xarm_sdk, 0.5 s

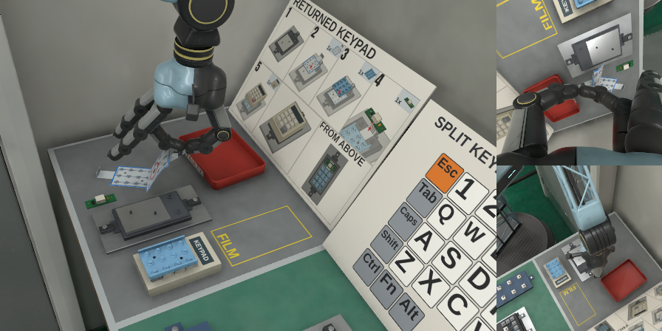R 705 -21 115, -7 8 -99, -62 78 11, 0, tips 0 -13 158, 30 113 167, 0 8 160, -30 113 166. Camera 178 -491 661, 65 42 -64, 57 -82 5
arm.set_servo_cartesian([704.7, -21.3, 114.6, 174.0, -0.3, -141.7])
arm.set_gripper_position(0)
arm.move_thumb(0.0, -12.6, 157.7)
arm.move_index(30.3, 112.8, 166.9)
arm.move_middle(0.0, 8.4, 159.8)
arm.move_ring(-30.3, 112.7, 166.2)

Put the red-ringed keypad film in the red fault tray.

arm.set_servo_cartesian([748.6, -20.7, 113.5, 174.9, 0.0, -163.5])
arm.set_gripper_position(2)
arm.move_thumb(0.0, -11.7, 156.7)
arm.move_index(30.3, 117.6, 162.8)
arm.move_middle(0.0, 6.0, 158.6)
arm.move_ring(-30.3, 112.6, 166.3)
